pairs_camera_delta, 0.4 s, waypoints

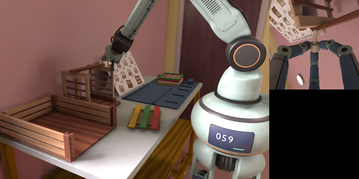R -138 -169 1116, -34 14 93, -75 -64 -18, 14, tips 0 -15 147, 16 10 147, -9 6 145. Base. Camera 1253, 2 -96 -30

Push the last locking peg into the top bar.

position x=-126 y=+1 z=-85 rotation rx=+25.9 ry=-7.6 rz=-5.6 grip=-13 thumb thumb_x=+0 thumb_y=+14 thumb_z=-7 index index_x=-15 index_y=-15 index_z=-10 middle middle_x=+6 middle_y=-3 middle_z=-3 | base forward=+0 left=+0 turn_left=+0.0
